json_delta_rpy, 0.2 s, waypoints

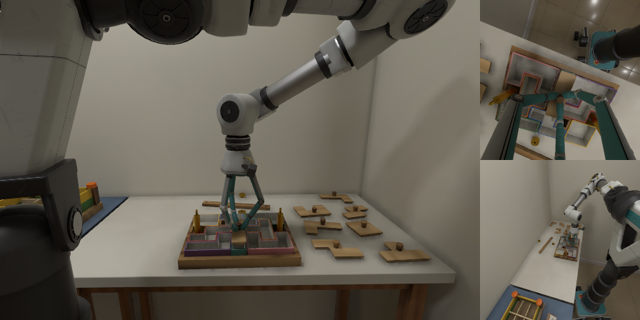R 191 -356 73, 0 1 -100, 44 90 0, 8, tips 0 -10 199, 9 5 199, -10 6 199. Base. Camera -336 -196 382, 93 -29 -24, -30 -95 -1

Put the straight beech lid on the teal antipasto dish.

{"arm": {"position": {"x": -0.8, "y": -0.7, "z": -3.1}, "rotation": {"roll": 0.0, "pitch": 0.5, "yaw": 0.5}, "grip": 0.03, "thumb": {"thumb_x": 0.0, "thumb_y": 15.1, "thumb_z": -5.8}, "index": {"index_x": -18.7, "index_y": -11.3, "index_z": -9.0}, "middle": {"middle_x": 19.7, "middle_y": -11.5, "middle_z": -9.1}}, "base": {"forward": 0.0, "left": -0.1, "turn_left": 0.0}}
